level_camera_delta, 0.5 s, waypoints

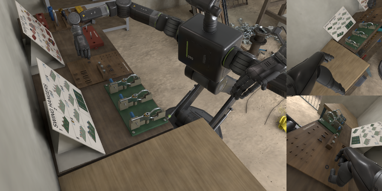R -317 821 1132, 0 100 0, 45 0 -89, 14, tips 17 26 107, 17 67 108, 7 43 74, -10 41 66, -21 39 60. L 381 549 584, 0 100 0, 98 0 22, 96, tips 15 12 123, 21 -106 124, 4 -106 125, -13 -107 122, -28 -104 102. Base. Camera 861, 2 71 71, 100 -2 0

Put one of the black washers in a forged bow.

R504545502t500500500m500500500r500500500l500500500 L500500500 B500500500
